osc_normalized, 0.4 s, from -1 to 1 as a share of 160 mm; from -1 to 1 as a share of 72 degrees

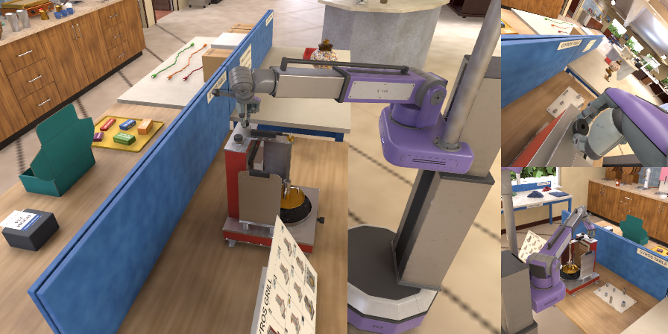R 660 229 422, 0 0 -100, 3 -100 0, 23, tips 14 26 122, 24 64 123, 7 65 123, -7 28 64, -17 31 57. Base. Camera 401 1303 1021, 18 -79 -59, -98 -21 -1

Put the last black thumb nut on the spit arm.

[0.000, -0.003, 0.000, -0.002, 0.002, 0.330, 0.43, 0.005, -0.015, -0.003, 0.001, 0.020, 0.001, -0.003, 0.016, 0.000, 0.001, 0.000, -0.011, 0.000, 0.000, 0.000, 0.000, 0.000, 0.000]
